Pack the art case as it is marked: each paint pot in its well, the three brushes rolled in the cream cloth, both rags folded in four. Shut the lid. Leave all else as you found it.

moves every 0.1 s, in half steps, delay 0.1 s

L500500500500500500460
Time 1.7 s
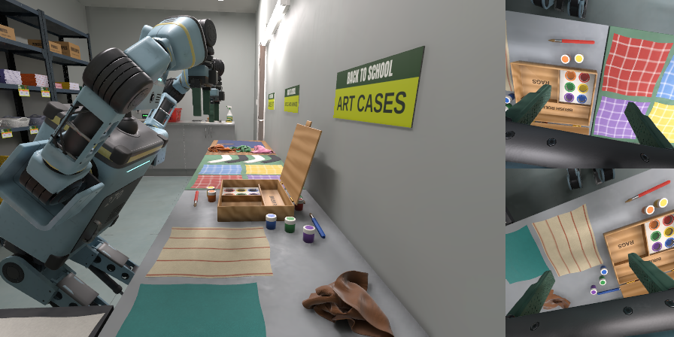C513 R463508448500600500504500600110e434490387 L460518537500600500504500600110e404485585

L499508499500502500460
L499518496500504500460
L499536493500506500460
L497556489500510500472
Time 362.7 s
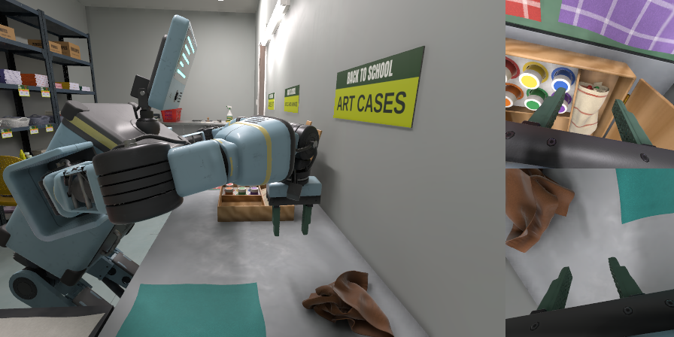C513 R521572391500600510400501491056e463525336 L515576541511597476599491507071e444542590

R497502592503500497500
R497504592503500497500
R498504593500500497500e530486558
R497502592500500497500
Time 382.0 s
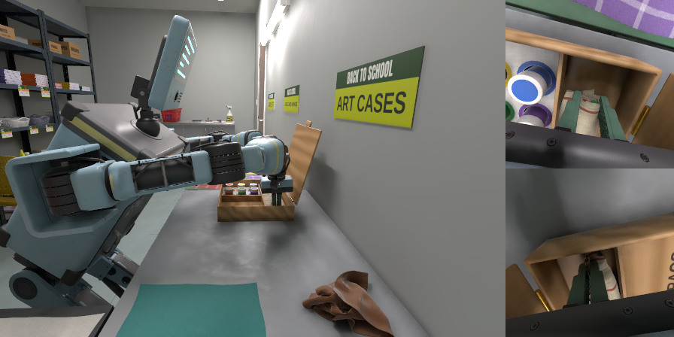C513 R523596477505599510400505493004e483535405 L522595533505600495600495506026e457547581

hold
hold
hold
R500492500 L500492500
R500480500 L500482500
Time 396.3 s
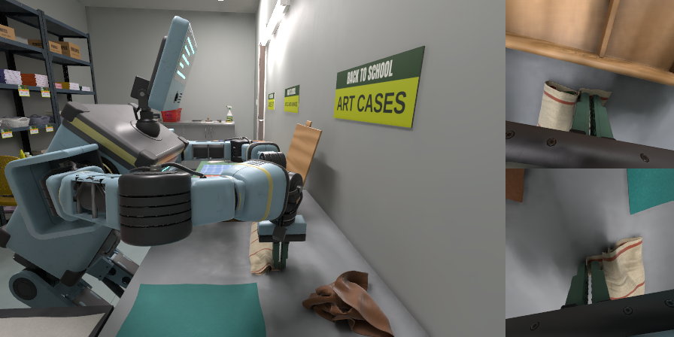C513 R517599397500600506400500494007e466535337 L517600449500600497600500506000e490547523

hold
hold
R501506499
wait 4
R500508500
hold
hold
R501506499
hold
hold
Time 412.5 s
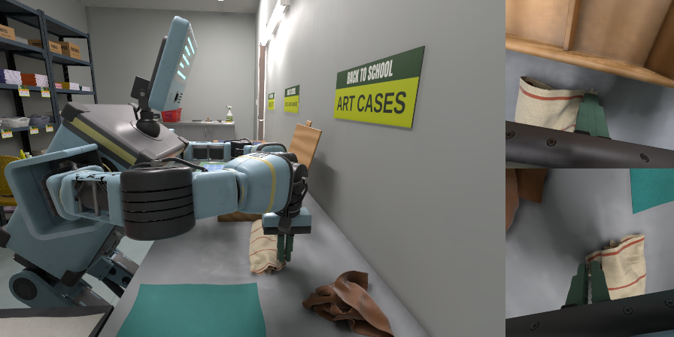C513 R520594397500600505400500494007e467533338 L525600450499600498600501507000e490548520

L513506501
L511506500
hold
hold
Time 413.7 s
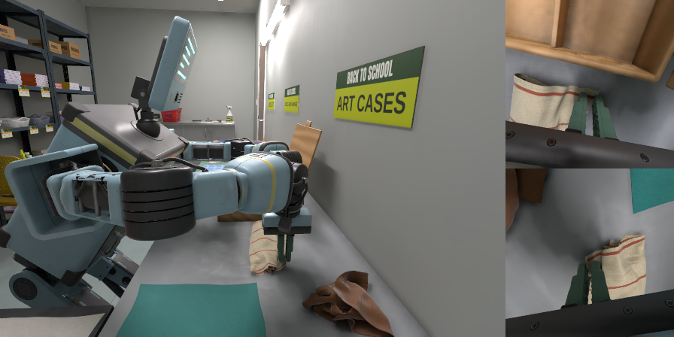C513 R520594397500600505400500494007e467533338 L528598451499600498600501507017e490547518

L494498497
L494500497499500499500
L493502496499500499500
L494502500
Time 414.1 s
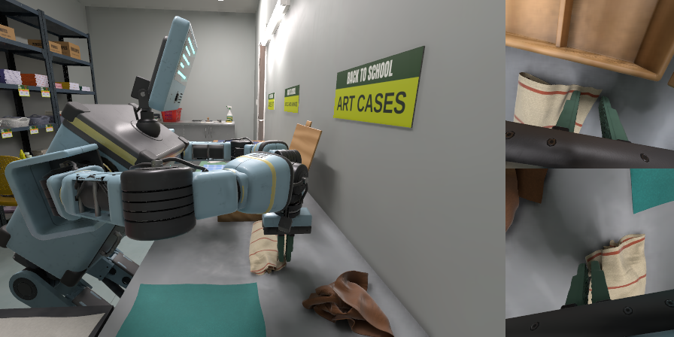C513 R520594397500600505400500494007e467533338 L527598450499600498600501507029e490547519

L496500499
L499500499499500499500
hold
hold
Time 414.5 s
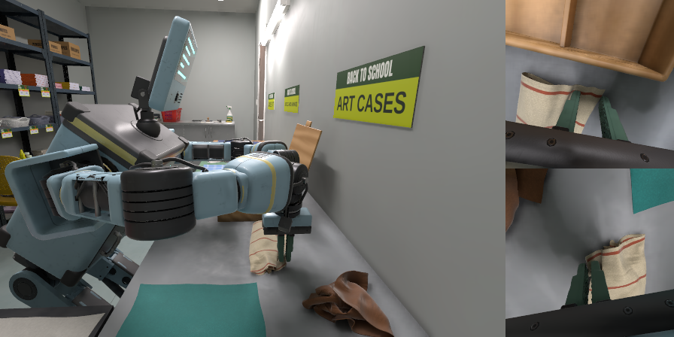C513 R520594397500600505400500494007e467533338 L526598450500600497600500507029e490547519

hold
L497502500
hold
L496502501500500503500
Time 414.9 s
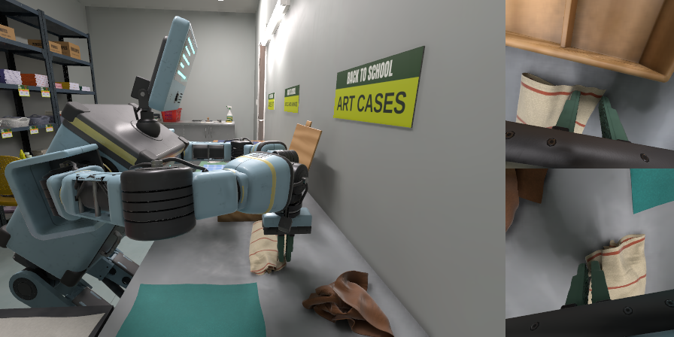C513 R520594397500600505400500494007e467533338 L526598450500600497600500507029e490548520

L494504500
L494504500
hold
hold
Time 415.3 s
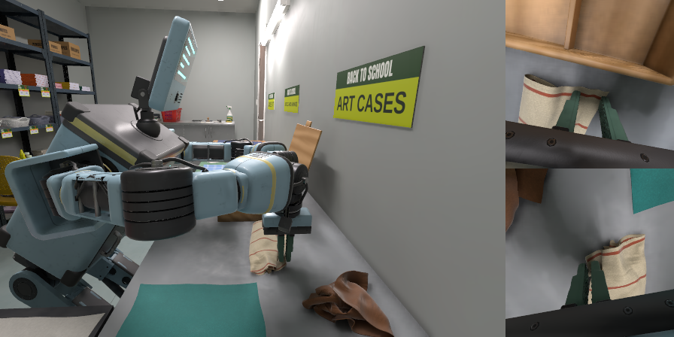C513 R520594397500600505400500494007e467533338 L525599450499600497600501507029e490548520

hold
L500502500
L499504499
L499506499
L500508500
L500508500500500500493
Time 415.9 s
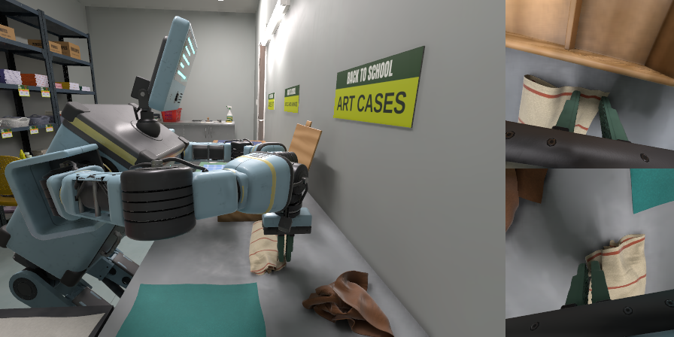C513 R520594397500600505400500494007e467533338 L525599450499600497600501507029e490549520

L500508500
hold
hold
L500508500500500500493
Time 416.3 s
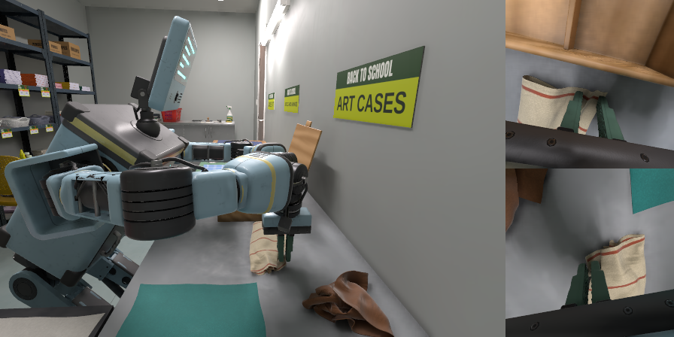C513 R520594397500600505400500494007e467533338 L525600450499600497600501507022e490549520

hold
L499506501
hold
L500506500500500503492
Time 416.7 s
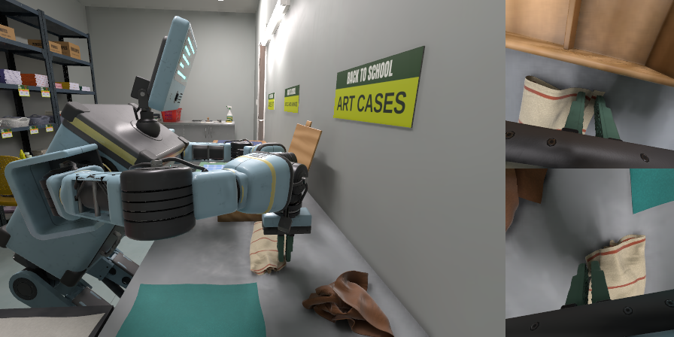C513 R520594397500600505400500494007e467533338 L525600450500600497600500507015e490549520

L500506500500500503492
L499508499500500500495
hold
L499506501
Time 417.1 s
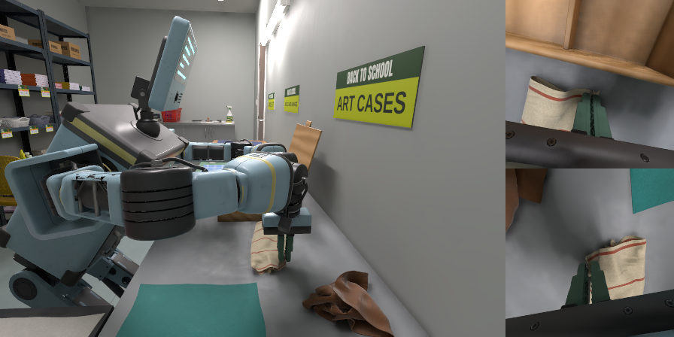C513 R520594397500600505400500494007e467533338 L525600450499600497600501507002e490549520

hold
hold
L500508500
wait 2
R503498500 L499502501
R503494500 L497498500
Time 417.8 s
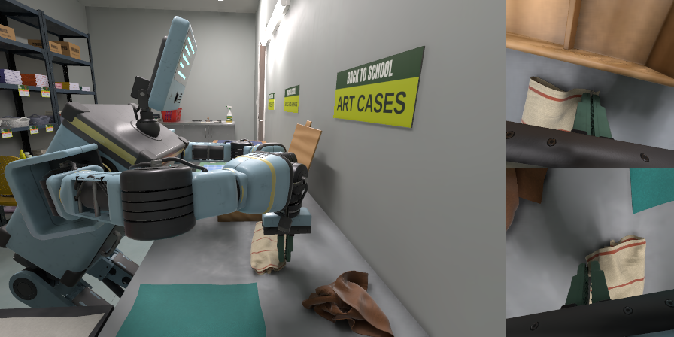C513 R520594397500600505400500494007e467533338 L525600450500600497600501507002e490549520

R503488500499498501500 L497488500
R503486500 L497478500
R501484501 L496474501
R501484501 L494476500
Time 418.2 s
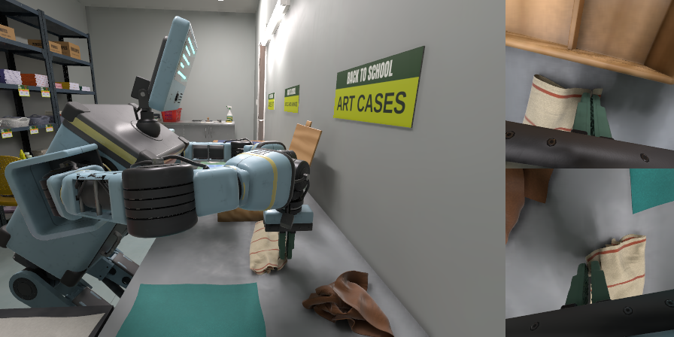C513 R521592397499600505400500493007e467532339 L524597450499600497600501507002e490548520

R503484500 L494476500
R503484500501500501500 L492476500
R503484500 L489478500
R501484501 L487478499
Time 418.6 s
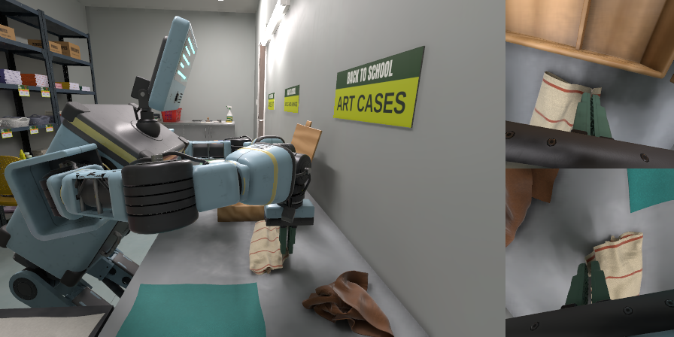C513 R521588397499600505400499493007e467531339 L523592450499600497600501507002e490545521

R501484501 L487480499
R501486499 L489480500
R501490499 L492484500
R500492500 L493490499
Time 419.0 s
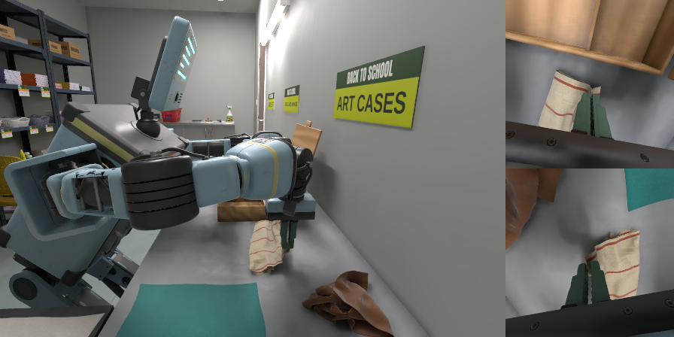C513 R521585397499600505400499493007e467530340 L520587450499600497600501507002e490543521

L496494499
L500498500
hold
hold
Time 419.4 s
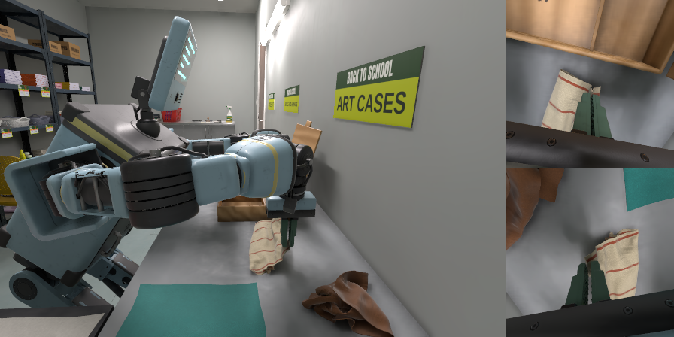C513 R521584397499600505400499493007e467530340 L519586450499600497600501507002e490542522

R497496500 L497498500
R492492500 L493494499
R487486499 L489490500500500497500
R482482499 L486488500
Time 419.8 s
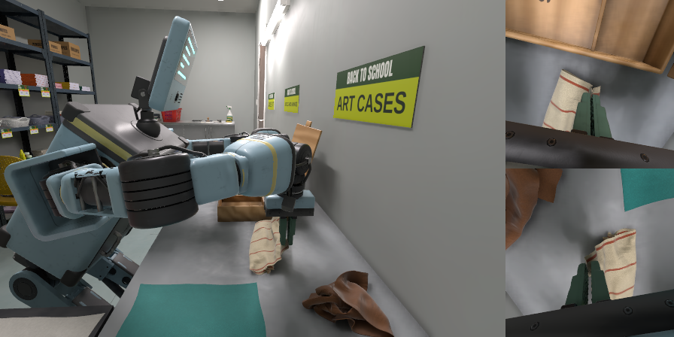C513 R520583397499600505400499493007e466529339 L518585450499600496600501507002e490542522

R480478500e487484490 L484486499
R480478500 L482486499
R480478497500502500500 L483486500e499486504
R479478499 L484486499
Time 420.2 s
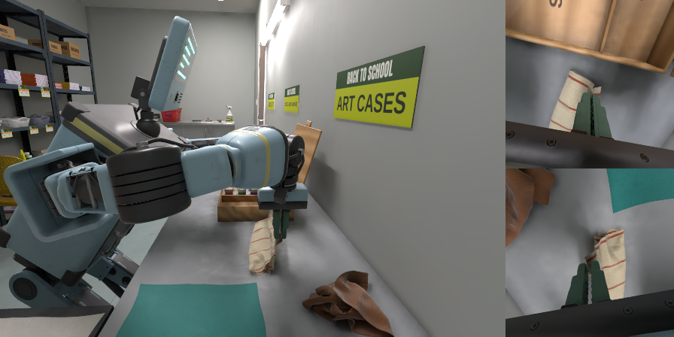C513 R516578397499600505400499493007e464527337 L515582449500600497600500507002e490541523

R479480499 L484486499
R479482499 L483488500
R477484497 L482490499
R473488499 L480492497
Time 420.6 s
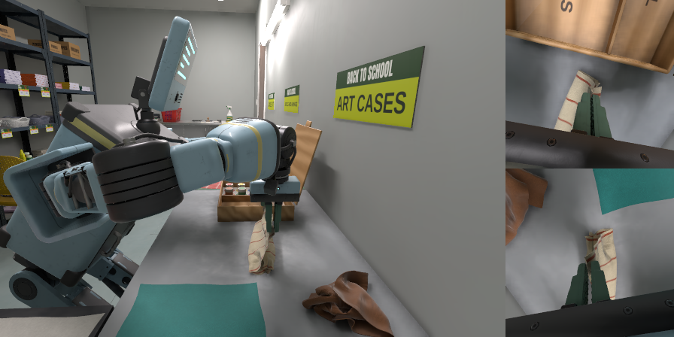C513 R511574396499600505400500494007e462525335 L511579449500600496600500507002e489539523

R473492499 L479494499
R473494499500500500500 L479496499
R473494499 L479496499
R473494499e484492487 L480496500
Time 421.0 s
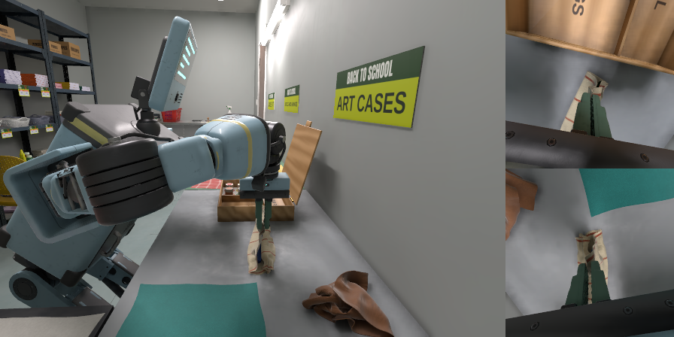C513 R505572396500600505400500494007e459524332 L506578449500600496600500507002e489538524

R479494499 L484496499
R484496499 L490498499
L494500500
hold
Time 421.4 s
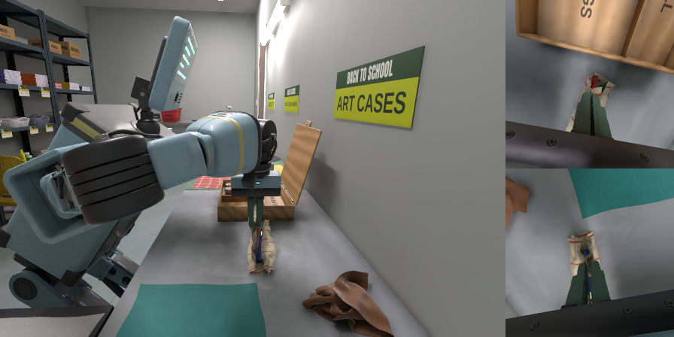C513 R501571396500600505400500494007e456523330 L503577449500600496600500507002e489538524

L500500500
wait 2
R500498500 L500498500
R501492501 L500494500
R503486500 L503490500
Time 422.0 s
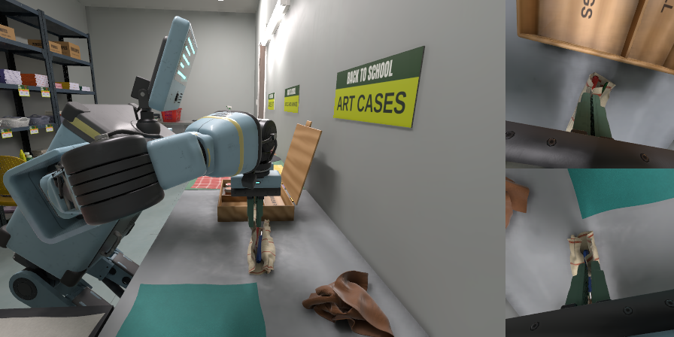C513 R501571396499600505400500494007e456523330 L503577449500600496600500507002e489538525

R503484500 L503488500
R504484501 L503488500
R506482500 L503488500
R506482500501500499500 L503486500
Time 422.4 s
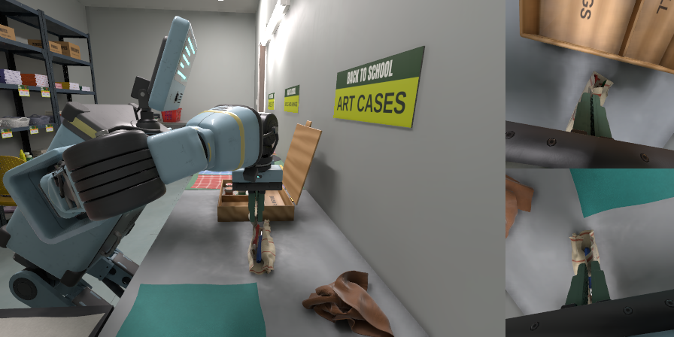C513 R502567396499600505400500493007e456522331 L504574449500600497600500507002e489536524

R503482500 L501486499
R503486500 L501490499501500499500
R503492500 L501494501
hold
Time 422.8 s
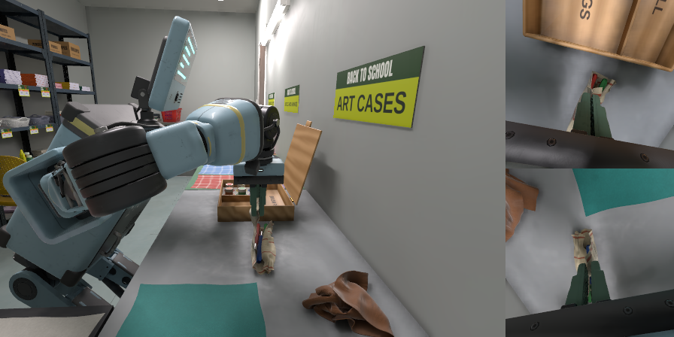C513 R503564396500600506400500493007e457521332 L504572448501600497600500507002e489535523

R500498500
hold
hold
hold
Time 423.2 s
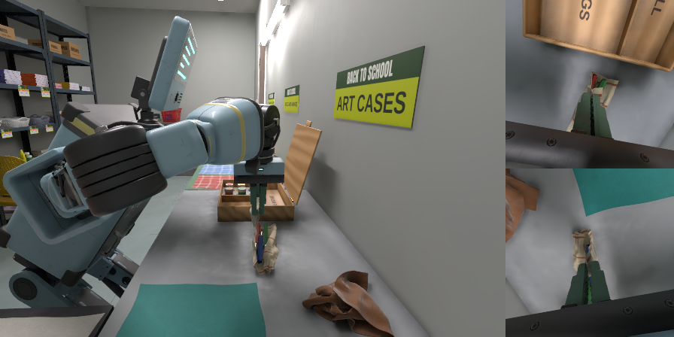C513 R503563396500600506400500493007e457521332 L504571449501600497600499507002e489535523

hold
R500498500 L500498500
R501494499 L501496499
R503490500 L503492500
R503486500 L503488500
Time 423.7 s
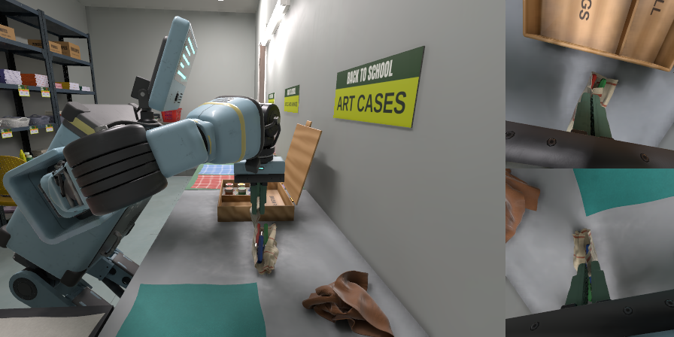C513 R503562396500600506400500494007e457521332 L504571449501600497600499507002e489535523

R503484500 L503488500e497482503
R500484500 L503488500e494476503
R501484501 L503488500499500501500e494476506
R503484500 L503488500e496480501
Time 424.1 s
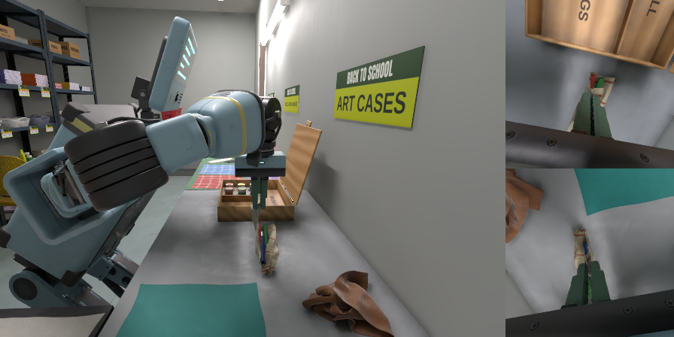C513 R503559396500600506400500493007e457519333 L505568449501600497600499507002e488531523

R503486500499500501500 L503490500
R501486499 L504490501
R503484500 L504488501
R503486500 L503488500
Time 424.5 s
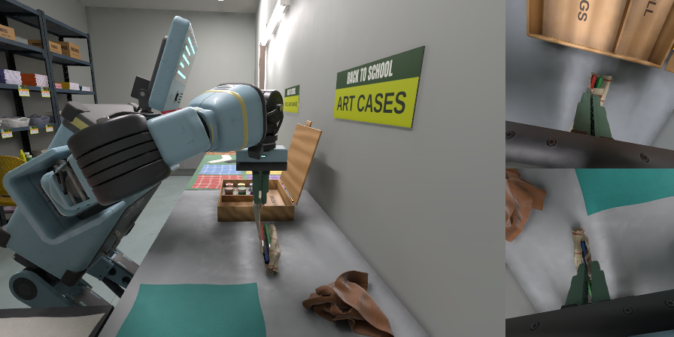C513 R504556396499600505400500493007e457518334 L506566449500600496600500507002e488528524

R503490500 L501490499
R501492499e497490503 L501494499
R500496500
hold
